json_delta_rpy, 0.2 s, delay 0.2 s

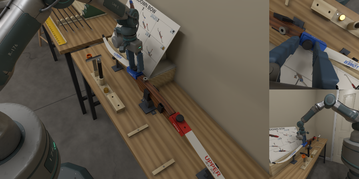R 568 340 165, 7 -19 -98, -50 84 -20, 45. Base. Camera 389 -381 843, 17 63 -76, 97 -23 3

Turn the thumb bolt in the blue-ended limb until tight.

{"arm": {"position": {"x": -2.9, "y": -8.3, "z": 1.0}, "rotation": {"roll": -0.8, "pitch": 5.1, "yaw": 25.1}}}
